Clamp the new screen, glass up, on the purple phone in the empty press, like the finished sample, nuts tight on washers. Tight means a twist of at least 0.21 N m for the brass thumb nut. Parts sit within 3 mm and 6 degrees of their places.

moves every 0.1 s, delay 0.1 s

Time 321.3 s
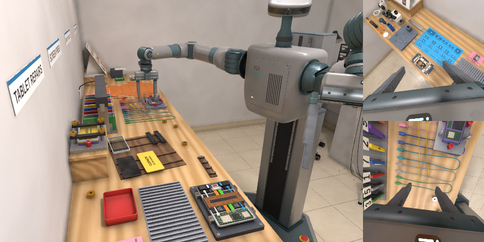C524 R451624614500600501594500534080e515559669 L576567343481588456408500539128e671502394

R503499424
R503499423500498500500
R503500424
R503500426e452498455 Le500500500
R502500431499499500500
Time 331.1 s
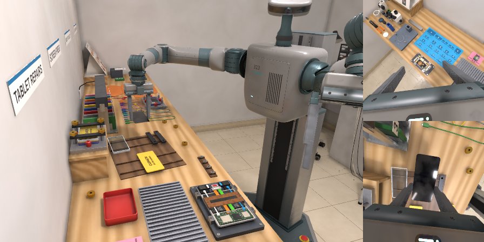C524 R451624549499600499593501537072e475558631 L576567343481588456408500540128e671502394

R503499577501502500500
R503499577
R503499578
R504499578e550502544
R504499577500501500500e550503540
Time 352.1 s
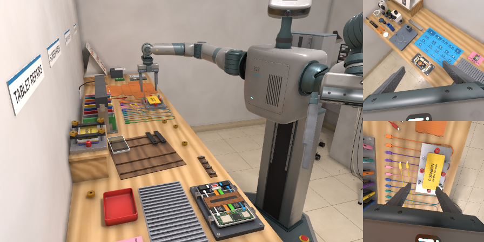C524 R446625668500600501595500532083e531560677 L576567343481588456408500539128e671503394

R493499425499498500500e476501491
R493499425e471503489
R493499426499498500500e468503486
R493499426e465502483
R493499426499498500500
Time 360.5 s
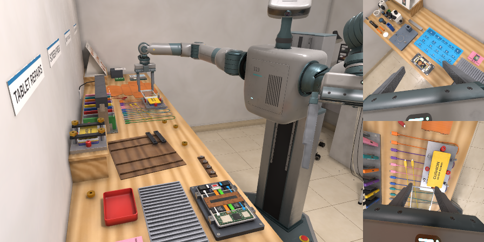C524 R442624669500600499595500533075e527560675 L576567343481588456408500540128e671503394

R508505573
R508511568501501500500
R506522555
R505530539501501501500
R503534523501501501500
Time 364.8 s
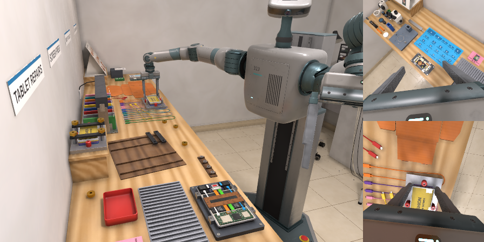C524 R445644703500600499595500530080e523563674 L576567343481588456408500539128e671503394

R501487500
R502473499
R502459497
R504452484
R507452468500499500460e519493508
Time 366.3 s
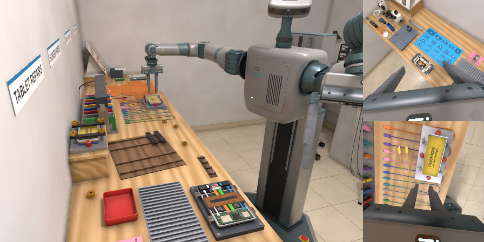C524 R455624653500600501594500534034e536560679 L576567343481588456408500539128e671503394

R516500425e482501494
R516500425498498500500e477500492
R516499425e472500490
R515499425499498500500
R515499425
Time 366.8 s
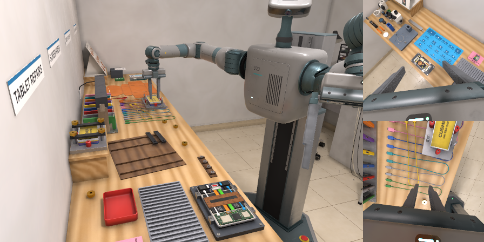C524 R461624624500600501593500536034e529560676 L576567343481588456408500539128e671503394

R515500425499498499500
R515500426499498499500
R515499426
R515499427499498500500
R515499427
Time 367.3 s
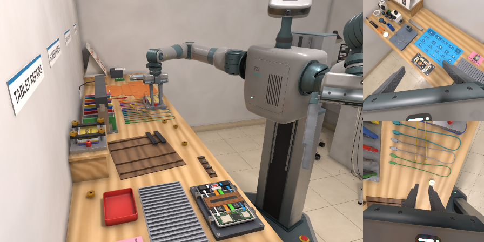C524 R466624595500600501593500538034e513559668 L576567343481588456408500539128e671503394

R515499427499498500500
R515500427e443500452
R515503428499498500500e445499448 Le499498500
R515508431e449500446
R513516441499498500500e457503450
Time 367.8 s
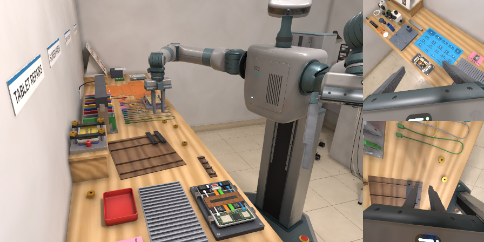C524 R472624569500600501592500540034e491559651 L576567343481588456408500539128e671502394

R511524452
R508530467
R505531481
R503527491
R501521497
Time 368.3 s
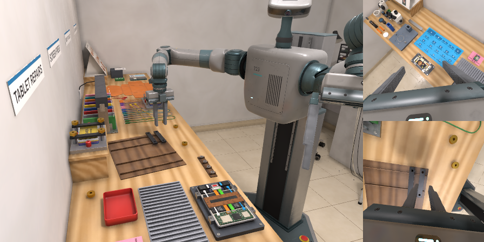C524 R476635550500600500591500541034e478562635 L576567343481588456408500539128e671503394

R501514499
hold
hold
hold
hold
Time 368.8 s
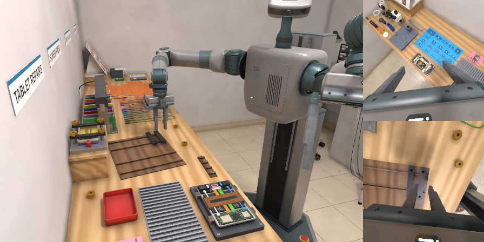C524 R476639550500600500591500541034e478564634 L576567343481588456408500539128e671503394

hold
hold
R500500501
hold
hold
R500500501
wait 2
R499503500
R498507498
R497514497500499500500
R496518496
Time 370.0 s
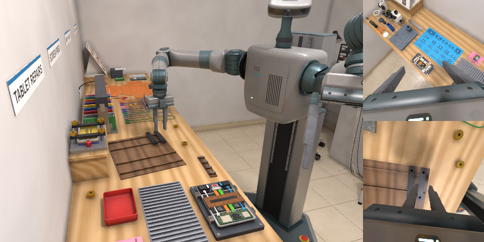C524 R475641550500600500591500541034e478564634 L576567343481588456408500539128e671503394

R497519497
R498517498
R499513499
R500509500
R500505501
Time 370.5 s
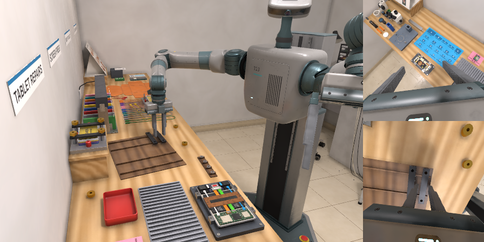C524 R474648548500600500591500542034e476567632 L576567343481588456408500539128e671503394

hold
hold
R501500500500500500481
hold
hold
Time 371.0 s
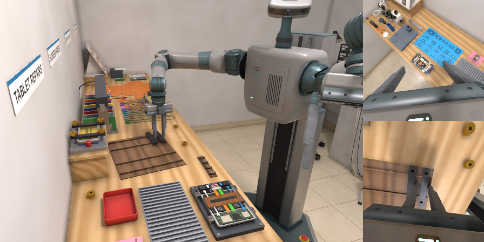C524 R474649548500600500591500542032e477567632 L576567343481588456408500539128e671503394

hold
R501498501
R501493501500501500491
R501485501500502500500
R500472504500505500500
R499460509500509500500e505484509
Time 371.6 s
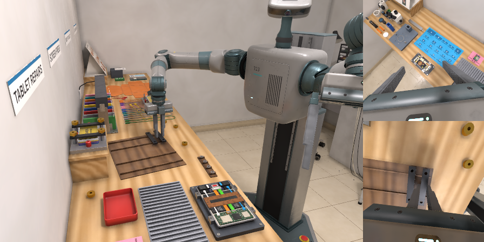C524 R474648548500600500591500541021e476567632 L576567343481588456408500539128e671503394

R497454521500515500500e513481521
R496454535500519500500
R494462549500523500500
R493472559500524500500
R492483564500525500500
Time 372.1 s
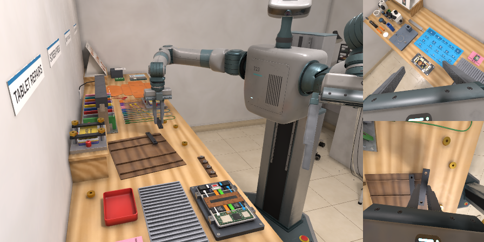C524 R472632557500600500597500523021e483561642 L576567343481588456408500540128e671503394

R492491567501525500500
R491495568501525500500
R491498569501525500500
R492499569501525500500
R492499569501525500500
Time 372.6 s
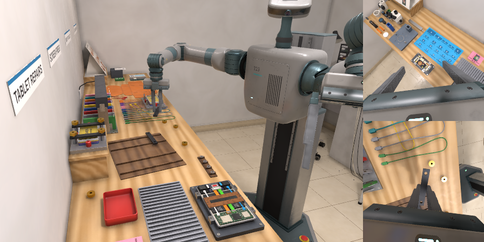C524 R468627583500600500599500489021e502560661 L576567343481588456408500540128e671503394

R491499569501525500500e548500528 Le498498500
R491499569500525500500
R491499569500524501500
R492499569501524501500
R492499569501524501500e536501516
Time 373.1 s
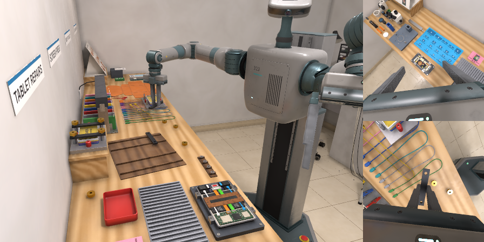C524 R464628610501600499590499456021e521559673 L576567343481588456408500539128e671502394

R492499569501525500500e531501512
R491499569501525500500e528501509
R491499569501525500500e524500508
R492499569501525500500e520500506
R492499568501525500500e517500505
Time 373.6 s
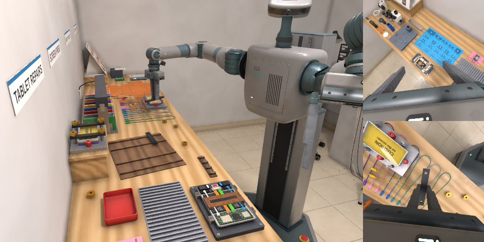C524 R460628637501600499570499429021e534559678 L576567343481588456408500539128e671502394

R492499565501524501500e512500504
R493499561501522501500e509500502
R493502554501520501500e505501502
R495507547501517500500
R496513535501514500500
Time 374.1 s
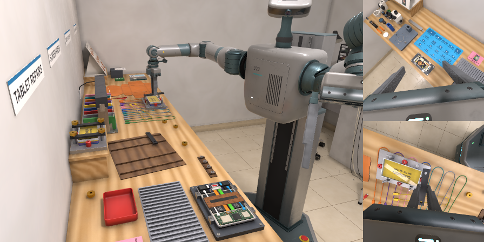C524 R456628660501600499547499411021e539559680 L576567343481588456408500539128e671502394

R498517524501510500500
R499517513501507501500
R500514506
R501508502500502501500
R501504500
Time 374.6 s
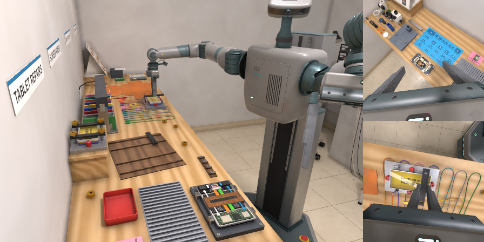C524 R455634672500600500531500405021e539559679 L576567343481588456408500539128e671502394

hold
hold
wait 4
R502498499
hold
hold
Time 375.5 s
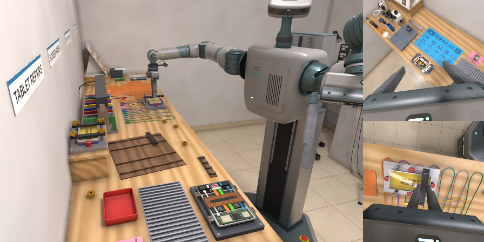C524 R455635672500600500530500405021e539560679 L576567343481588456408500539128e671502394

hold
R501499500
R502501500
R502503500
R502505500
R502506500
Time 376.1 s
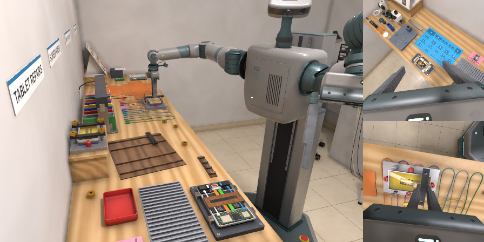C524 R455636672500600500530500405021e539560680 L576567343481588456408500539128e671502394

R502506500
R501506500
R501506500
R501506500
R501506500
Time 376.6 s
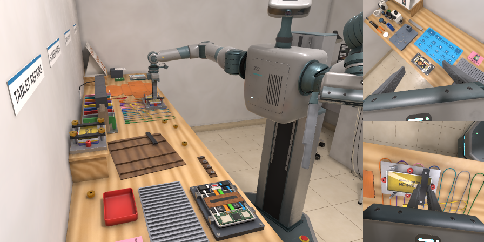C524 R455639672500600500530500405021e539560680 L576567343481588456408500539128e671502394

R501506500
R501506500
R501506500
R501504500e498504499
hold
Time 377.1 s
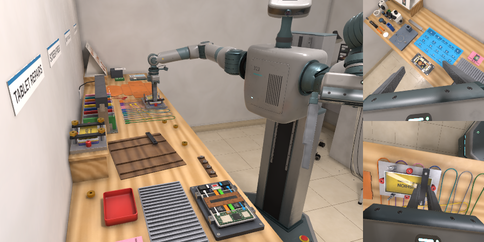C524 R455642672500600500530500405021e539560679 L576567343481588456408500539128e671502394

R501499500
hold
hold
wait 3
R501499500500500500513
hold
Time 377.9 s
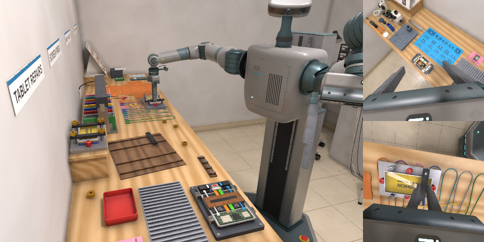C524 R455642672500600500530500405021e539561679 L576567343481588456408500539128e671502394

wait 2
R501498500
R501492500
R501484499
R501472496500497500500
R501462490500493500500
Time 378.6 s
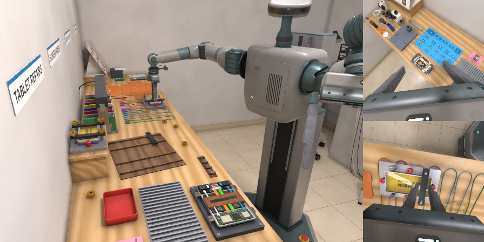C524 R455640672500600500530500405034e539560679 L576567343481588456408500539128e671502394

R503463473500487500500
R504469456500482500500
R504480442500478500500
R504489435500476500500e486500496
R505496432500475499500e482502495
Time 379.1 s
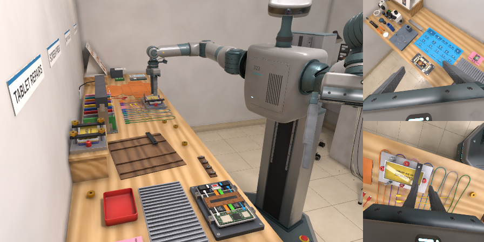C524 R456628660500600500546500411034e539558679 L576567343481588456408500539128e671502394

R505498431499475499500e477504493
R505499430499475500500
R505499430499475500500
R505499430499475500500
R505499430499475500500
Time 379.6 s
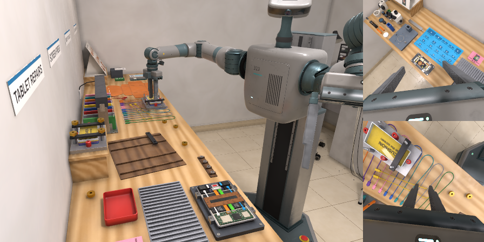C524 R457627636500600501571500430034e530558677 L576567343481588456408500539128e671502394

R505499430499475500500
R505499431499475500500
R505499431499475499500
R505499431500475499500
R505499430500475500500
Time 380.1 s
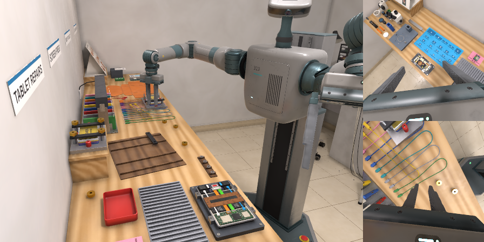C524 R459627606500600500592500461034e515558670 L576567343481588456408500539128e671502394

R505499430499475500500
R505499431499476500500
R505500431499476500500
R505499431499475500500e449503453
R505500430499475500500e450501449
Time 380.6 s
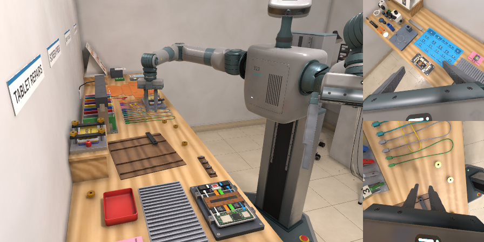C524 R461627578500600500600500494034e496560656 L576567343481588456408500539128e671502394

R505501432500476500500
R505505436500477500500
R504512445500479500500
R503519455499481500500
R502525470499485500500
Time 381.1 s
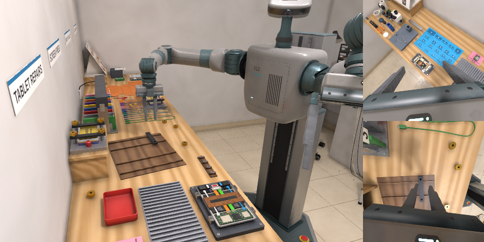C524 R463629552500600501597499526034e478561635 L576567343481588456408500539128e671502394

R502527482499489500500
R502523492499493500500
R501518497
R501511499
R500506500500499501500
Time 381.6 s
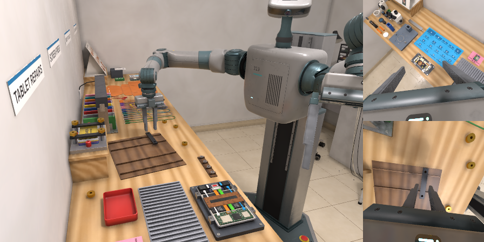C524 R464638544501600500591499540034e474565628 L576567343481588456408500539128e671502394

hold
R501500500500499500500
hold
hold
hold
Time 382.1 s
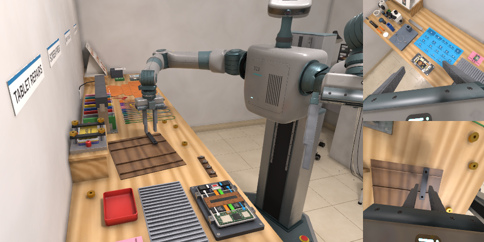C524 R464640544500600500591500542034e474565628 L576567343481588456408500539128e671502394

hold
R500500501
R501502501
R501505501
R502510501
R502516501
R502519501
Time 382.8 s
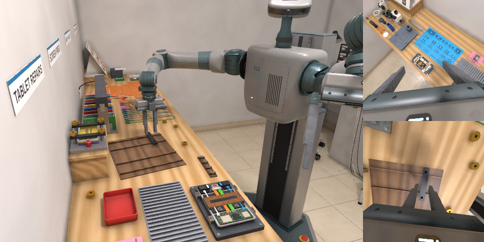C524 R464642544501600500591499542034e474566628 L576567343481588456408500539128e671502394

R501519501
R501516501
R500511500
R501507500
hold
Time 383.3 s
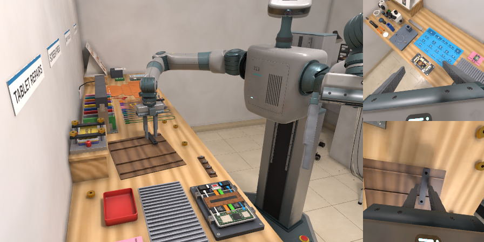C524 R464649544501600500591499542034e474569627 L576567343481588456408500539128e671502394

hold
hold
R500499501500500501481
hold
hold
hold
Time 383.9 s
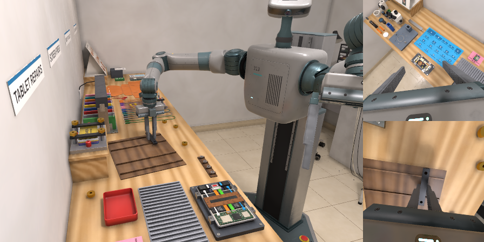C524 R464649544500600500591500542021e474569627 L576567343481588456408500539128e671502394

hold
R501499500500500500491
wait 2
R501492501
R500484501500501500500e499491500
R500470504500504500500
R500458508500508500500
R499450521500513500500
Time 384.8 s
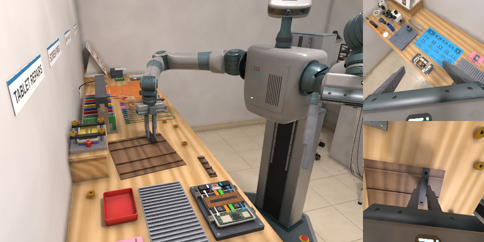C524 R464647544500600500591500541021e474567628 L576567343481588456408500539128e671503394

R498448535500517500500
R497456551500520499500
R495466561500521499500
R495478568500521499500
R494487572500521500500
